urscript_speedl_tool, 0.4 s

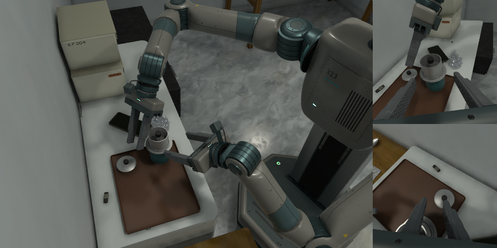R -161 794 611, -24 85 -46, -73 15 67, 38. L -17 770 584, -63 53 57, 67 0 74, 88. Camera 913, 0 75 66, 100 -1 0

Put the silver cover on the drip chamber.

speedl(in_tool([0.016, 0.031, 0.061, 0.26, 0.31, -0.61]), a=5) # right
rq_move(180) # right
speedl(in_tool([0.000, 0.000, 0.000, 0.00, 0.00, 0.00]), a=5) # left
rq_move(79) # left
